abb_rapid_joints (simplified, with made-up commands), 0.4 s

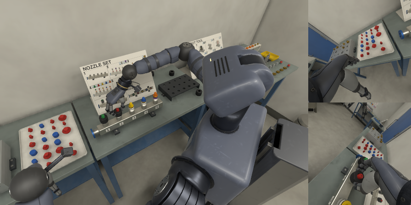R joints 103 32 -104 96 107 -45 -11, 538 -18 126, 0 0 -100, 34 94 0, 33, tips 15 22 124, 25 69 125, 6 70 126, -10 41 57, -21 41 52. L joints 23 64 4 121 63 -94 26, 471 390 168, 0 0 -100, -100 0 0, 96, tips 15 12 123, 21 -106 124, 4 -106 125, -13 -107 122, -28 -104 102. Torso joints 645. Base. Camera 56 359 761, 39 -60 -70, -83 -56 1
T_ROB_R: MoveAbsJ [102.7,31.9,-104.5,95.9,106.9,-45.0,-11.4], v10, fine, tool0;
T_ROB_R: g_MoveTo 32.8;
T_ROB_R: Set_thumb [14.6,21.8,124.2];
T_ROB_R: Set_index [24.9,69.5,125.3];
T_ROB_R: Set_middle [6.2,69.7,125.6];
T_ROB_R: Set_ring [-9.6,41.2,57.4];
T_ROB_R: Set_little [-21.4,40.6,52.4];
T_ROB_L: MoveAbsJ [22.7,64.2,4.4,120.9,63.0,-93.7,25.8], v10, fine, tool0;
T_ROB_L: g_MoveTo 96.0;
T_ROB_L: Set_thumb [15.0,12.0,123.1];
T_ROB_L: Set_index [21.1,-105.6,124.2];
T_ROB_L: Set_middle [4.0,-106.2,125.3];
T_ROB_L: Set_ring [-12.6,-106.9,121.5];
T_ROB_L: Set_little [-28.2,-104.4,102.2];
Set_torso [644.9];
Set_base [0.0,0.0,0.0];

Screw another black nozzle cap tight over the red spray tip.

T_ROB_R: MoveAbsJ [110.7,29.4,-112.6,106.5,76.2,-45.8,48.8], v150, fine, tool0;
T_ROB_R: g_MoveTo 17.9;
T_ROB_R: Set_thumb [17.3,41.7,119.3];
T_ROB_R: Set_index [22.9,58.2,122.6];
T_ROB_R: Set_middle [5.5,58.3,121.4];
T_ROB_R: Set_ring [-10.6,42.0,55.7];
T_ROB_R: Set_little [-21.4,41.5,50.7];
T_ROB_L: MoveAbsJ [22.8,64.2,4.3,121.0,63.0,-93.7,25.9], v10, fine, tool0;
